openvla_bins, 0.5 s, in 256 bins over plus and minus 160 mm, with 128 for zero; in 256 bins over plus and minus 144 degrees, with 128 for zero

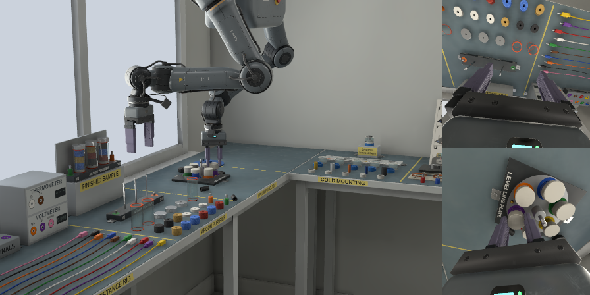R -29 59 2797, 1 98 19, -100 3 -8, 34. L -248 -6 2198, 1 98 19, -42 18 -89, 94. Base. Camera 662, -1 -98 -19

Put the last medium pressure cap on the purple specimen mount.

128 131 129 128 128 128 0 128 128 128 128 128 128 255 128 128 128
